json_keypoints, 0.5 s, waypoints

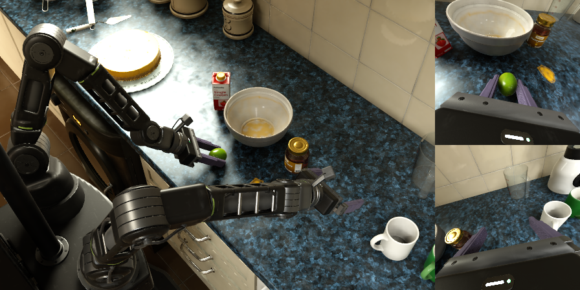R 614 -420 148, 79 -3 -62, -4 -100 0, 110. L 506 -56 24, 67 -32 -67, -43 -90 0, 44. Camera -67 -825 1281, 37 50 -78, 76 -64 -5
{"right": {"points": [520.0, -416.6, 222.0, 617.0, -355.6, 147.9, 611.5, -485.4, 147.6]}, "left": {"points": [425.7, -18.0, 104.0, 492.5, -85.0, 23.5, 520.1, -27.0, 23.8]}}

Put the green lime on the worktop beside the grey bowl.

{"right": {"points": [520.2, -416.5, 221.9, 617.1, -355.4, 147.8, 611.6, -485.2, 147.5]}, "left": {"points": [425.7, -18.1, 103.3, 487.3, -96.0, 22.8, 525.3, -16.4, 23.2]}}
